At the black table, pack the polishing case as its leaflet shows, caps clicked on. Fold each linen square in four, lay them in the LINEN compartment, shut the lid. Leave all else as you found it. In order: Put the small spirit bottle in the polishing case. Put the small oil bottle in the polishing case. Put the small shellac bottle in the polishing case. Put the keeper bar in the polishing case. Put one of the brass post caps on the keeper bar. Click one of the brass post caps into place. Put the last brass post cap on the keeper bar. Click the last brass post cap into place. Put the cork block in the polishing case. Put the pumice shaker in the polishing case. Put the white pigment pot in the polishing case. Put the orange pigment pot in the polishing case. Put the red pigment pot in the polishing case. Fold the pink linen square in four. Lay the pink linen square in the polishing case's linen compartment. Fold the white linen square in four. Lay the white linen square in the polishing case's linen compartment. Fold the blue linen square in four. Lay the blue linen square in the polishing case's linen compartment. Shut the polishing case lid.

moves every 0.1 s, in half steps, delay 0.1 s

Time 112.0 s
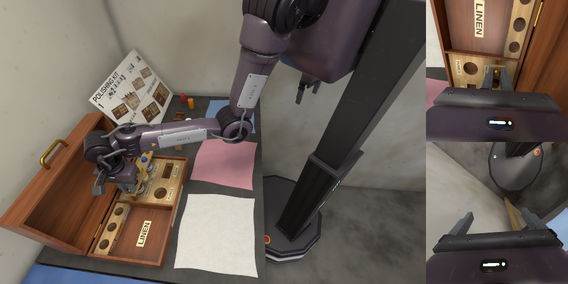C547 R598646447500600500420500440110e675569406 L422649336500600499400500510016e508603362

hold
hold
L502498500
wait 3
L502498500500500500519
hold
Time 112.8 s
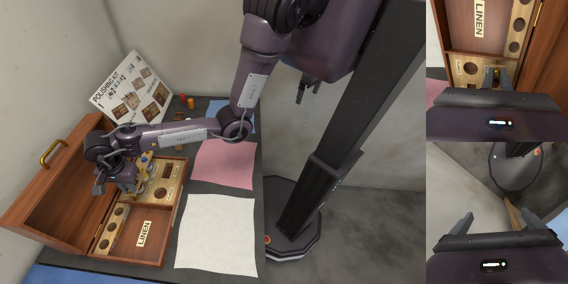C547 R598646447500600500420500440110e675569407 L422649336500600499400500510016e508602362

hold
hold
hold
hold
hold
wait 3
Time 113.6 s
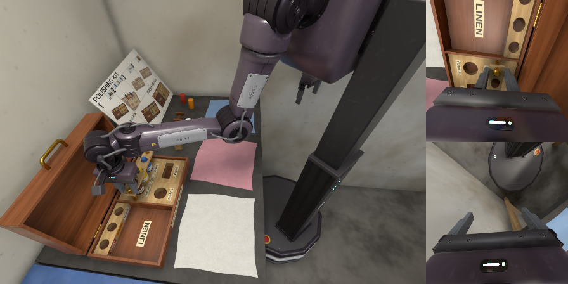C547 R598646447500600500420500440110e675569407 L422649336500600499400500510035e508602362

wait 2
L504478500
L506458504
L516458524
L529470547
L539488565
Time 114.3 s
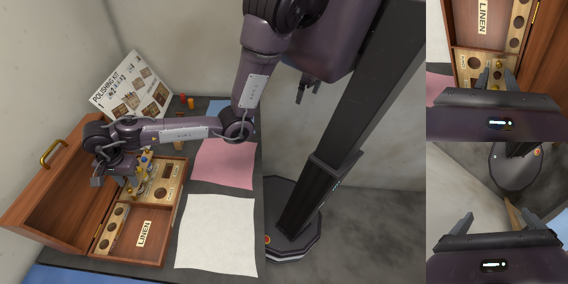C547 R598646447500600500420500440110e675569406 L425642341500600499400500510035e511603362

L543500575
L545504579
L545504579
L545504579
L545506579
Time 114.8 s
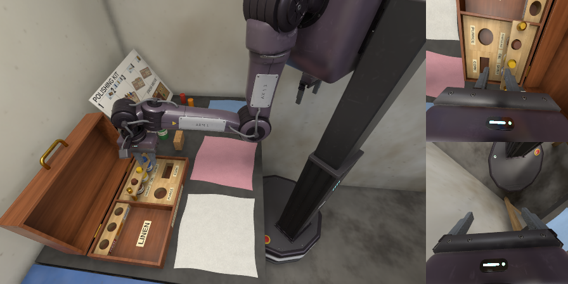C547 R598647447500600500420500440110e675569407 L436642361500600499400500509035e522605364

L543508579502500500500
L539510579502500500505
L533514579
L527522580502498500510
L525526582
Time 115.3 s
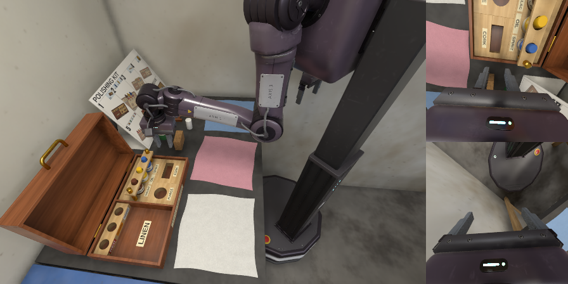C547 R598647447500600500420500440110e675569407 L447647385500600500400500509036e533605364

L523526582500498500512
L519524574
L517522562
L513514548502500500500
L511508534
